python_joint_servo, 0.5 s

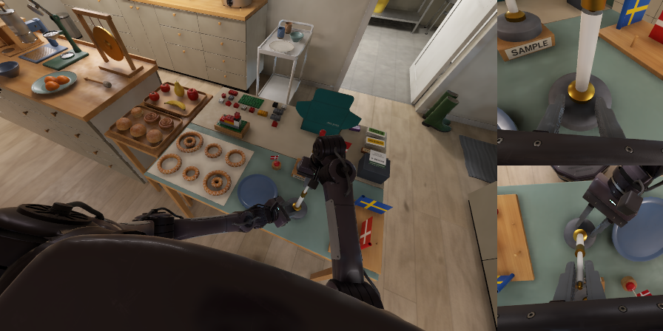R joints 15 -7 -14 90 -11 -107 30, 504 -77 238, 0 0 -100, 7 100 0, 12. L joints 17 15 -68 60 6 0 -150, 483 -54 41, 60 -60 -53, -71 -71 0, 40. Torso joints 945. Base. Camera 119 24 844, 54 18 -82, 32 -95 0
right.servo_j([0.270, -0.127, -0.252, 1.564, -0.184, -1.859, 0.520])
right.gripper.move(0.012)
left.servo_j([0.301, 0.267, -1.188, 1.050, 0.104, -0.004, -2.619])
left.gripper.move(0.040)
torso.move(0.945)
base.move(0.000, 0.000, 0.000)

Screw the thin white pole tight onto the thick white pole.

right.servo_j([0.280, -0.104, -0.293, 1.558, -0.057, -1.855, 0.936])
right.gripper.move(0.000)
left.servo_j([0.305, 0.252, -1.192, 1.010, 0.088, -0.014, -2.617])
